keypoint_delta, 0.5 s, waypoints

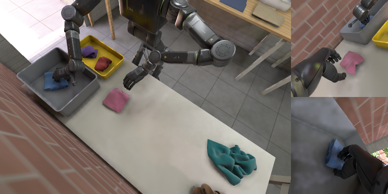R -506 867 514, -26 95 17, -95 -22 -21, 41, tips 14 19 124, 21 75 125, 4 75 125, -13 74 122, -28 75 109. L -36 740 437, -21 97 -12, 83 24 50, 49, tips 15 -15 124, 21 -79 125, 4 -80 126, -13 -79 121, -27 -82 109. Base. Camera 892, 6 90 42, 100 -7 0

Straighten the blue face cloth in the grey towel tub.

R502504502472497492496496497t501504500i500492500m500493500r500495500l500495500 L500500500504501503496499498t500500500i500501500m500500500r500501500l500501500 B500500500
